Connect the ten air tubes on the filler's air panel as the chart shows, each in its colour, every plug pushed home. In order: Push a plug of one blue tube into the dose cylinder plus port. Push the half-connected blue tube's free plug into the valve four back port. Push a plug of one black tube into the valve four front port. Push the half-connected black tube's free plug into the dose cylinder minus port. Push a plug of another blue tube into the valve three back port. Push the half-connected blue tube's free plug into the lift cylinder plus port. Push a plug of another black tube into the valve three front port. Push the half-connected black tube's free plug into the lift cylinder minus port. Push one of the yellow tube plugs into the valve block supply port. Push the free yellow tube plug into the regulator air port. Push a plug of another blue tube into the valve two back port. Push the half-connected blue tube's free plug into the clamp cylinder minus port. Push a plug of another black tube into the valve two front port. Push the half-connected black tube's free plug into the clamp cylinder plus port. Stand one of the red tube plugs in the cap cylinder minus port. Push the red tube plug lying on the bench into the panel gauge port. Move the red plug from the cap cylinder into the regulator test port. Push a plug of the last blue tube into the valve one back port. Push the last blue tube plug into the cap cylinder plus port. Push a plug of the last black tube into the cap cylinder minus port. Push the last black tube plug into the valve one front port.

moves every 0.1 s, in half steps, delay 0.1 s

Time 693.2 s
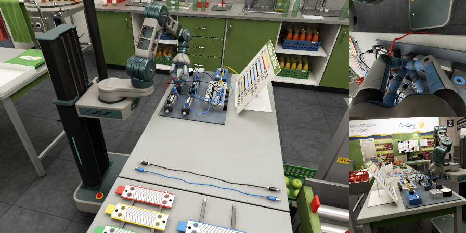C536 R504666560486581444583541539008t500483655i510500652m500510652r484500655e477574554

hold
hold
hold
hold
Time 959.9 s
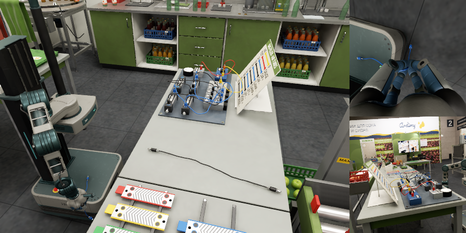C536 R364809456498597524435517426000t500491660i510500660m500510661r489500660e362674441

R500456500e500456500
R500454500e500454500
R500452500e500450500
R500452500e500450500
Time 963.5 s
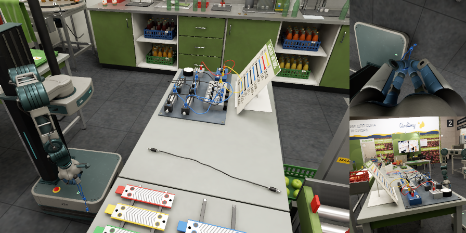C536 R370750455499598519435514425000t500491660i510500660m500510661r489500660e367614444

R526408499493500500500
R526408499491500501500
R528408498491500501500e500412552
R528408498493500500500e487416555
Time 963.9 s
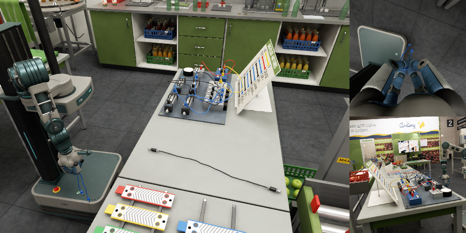C536 R376730455500599512435509425000t500491660i510500660m500510661r489500660e368594454

R528408498493502500500e483422556
R528408498493502500500e480422558
R529408497493500500500e475428559
R529408497491500501500e469438563
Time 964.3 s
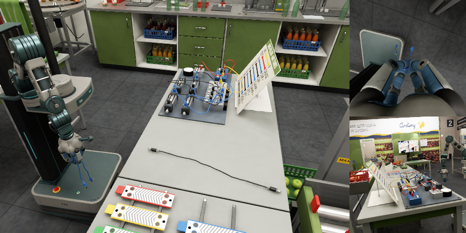C536 R382711454501600506434505425000t500491660i510500660m500510661r489500660e363578466

R528406498491500501500
R527408496494500502500
R528408495496500501500
R528408495
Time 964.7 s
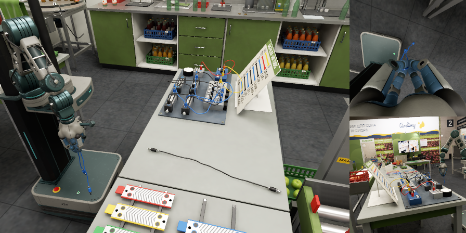C536 R388690453501600500434501425000t500491660i510500660m500510661r489500660e354567479

R527406496498500501500
R525406494
R524406496
R524406496
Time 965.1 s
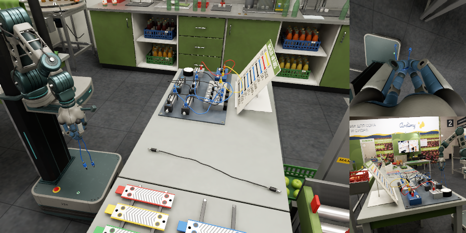C536 R393670453501600499434500425000t500491660i510500660m500510661r490500660e346562488

R524406496
R521404495
R519404496
R519404496e491500504
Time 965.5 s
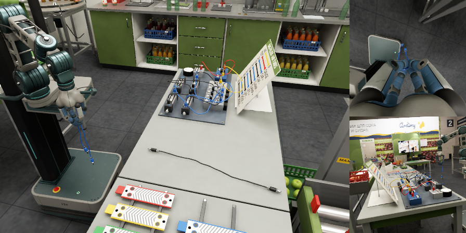C536 R397650452501600499434500425000t500491660i510500660m500510661r490500660e341561492

R518404495
R514404495
R515404497
R513404498
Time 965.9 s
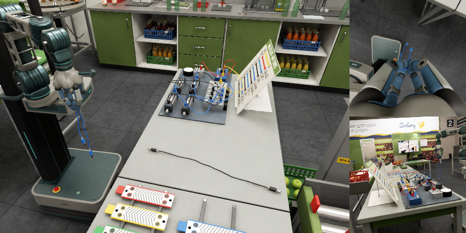C536 R400630452501600499434500425000t500491660i510500660m500510661r490500660e341561493

R510402498
R509404499
R506412498
R503422498
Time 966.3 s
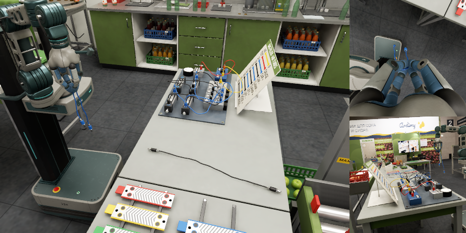C536 R402609451501600500434500425000t500491660i510500660m500510661r490500660e344561493

R502438499
R502454499
R502474499
hold
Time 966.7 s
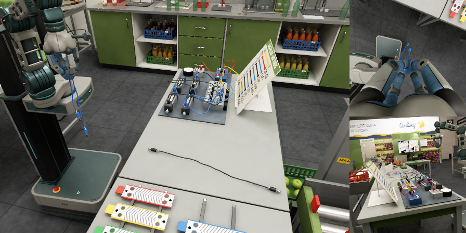C536 R402599451501600500434500425000t500491660i510500660m500510661r490500660e348561492

hold
hold
hold
hold
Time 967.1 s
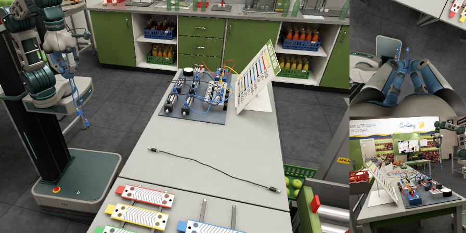C536 R402599451500600500434500425000t500491660i510500660m500510661r490500660e348561492

hold
hold
hold
hold
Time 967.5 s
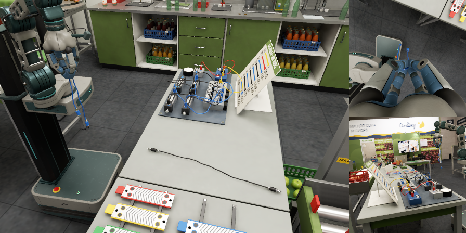C536 R402599451500600500434500425000t500491660i510500660m500510661r490500660e348561492

hold
hold
hold
B502500500
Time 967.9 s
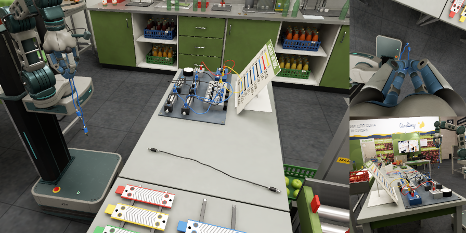C536 R402599451500600500434500425000t500491660i510500660m500510661r490500660e348561492

B509500500
B520500500
B531500500
B541500500
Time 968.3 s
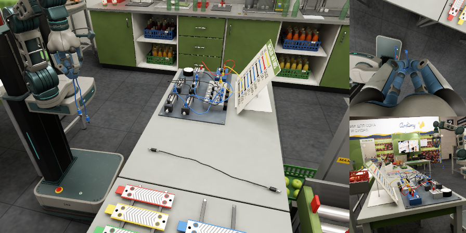C536 R410599450501600500434500425000t500491660i510500660m500510661r490500660e357561490

B549500500
B556500501
B561500501
B563500500
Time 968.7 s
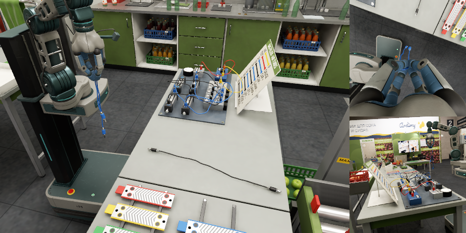C536 R435599446500600500434500425000t500491660i510500660m500510661r490500660e381561486

B563500500
B562500501
B558500501
B551500500
